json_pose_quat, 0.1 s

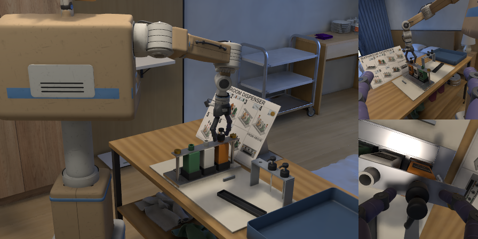R 364 -511 991, 0 0 -100, 75 -66 0, 61, tips 0 -39 146, 0 39 147. L 364 152 1260, -13 -99 -7, -99 14 -7, 126, tips 0 75 146, 0 -74 147. Base. Camera -1429 -368 1784, 93 2 -37, 2 -100 0
{"right": {"position": [0.364, -0.511, 0.991], "rotation": [0.000, -0.911, -0.413, 0.000], "gripper": 0.061, "thumb": [0.000, -0.039, 0.146], "index": [0.000, 0.039, 0.147]}, "left": {"position": [0.364, 0.152, 1.260], "rotation": [0.498, 0.463, -0.567, 0.465], "gripper": 0.126, "thumb": [0.000, 0.075, 0.146], "index": [0.000, -0.074, 0.147]}, "base": [0.000, 0.000, 0.000]}

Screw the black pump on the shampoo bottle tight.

{"right": {"position": [0.363, -0.512, 0.989], "rotation": [0.001, -0.903, -0.429, 0.000], "gripper": 0.062, "thumb": [0.000, -0.040, 0.146]}, "left": {"position": [0.365, 0.152, 1.260]}}
